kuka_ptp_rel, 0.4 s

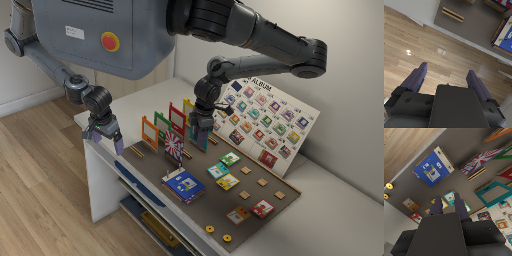R joints 58 49 -109 122 -58 -39 27, 235 -199 190, -1 4 -100, 79 61 2, 30. L joints 24 38 -114 124 12 -82 85, 93 84 165, 17 -3 -99, -22 -98 0, 94. Torso joints 719. Base. Camera -803 -502 1053, 76 24 -60, 36 -93 8

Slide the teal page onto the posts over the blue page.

R: PTP_REL {A1 -1.17, A2 -0.89, A3 8.40, A4 -9.63, A5 0.37, A6 7.26, A7 22.66}
